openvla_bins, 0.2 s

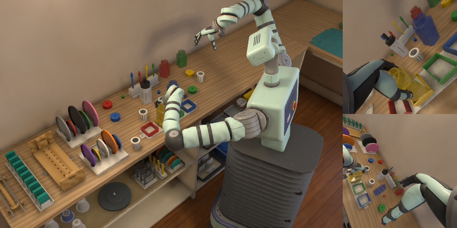R 165 -331 1749, 0 73 68, -89 -31 34, 81, tips 13 -10 103, 18 89 104, 3 90 105. L -43 -18 1881, -2 74 67, 67 51 -54, 49, tips 13 -9 104, 19 -71 105, 4 -71 105. Base. Camera 1361, 0 -73 -68

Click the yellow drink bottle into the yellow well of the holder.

128 128 128 128 128 128 255 128 128 128 128 128 128 128 128 128 127 130 130 128 128 128 109 128 128 128 128 128 128 128 128 128 128 128 128
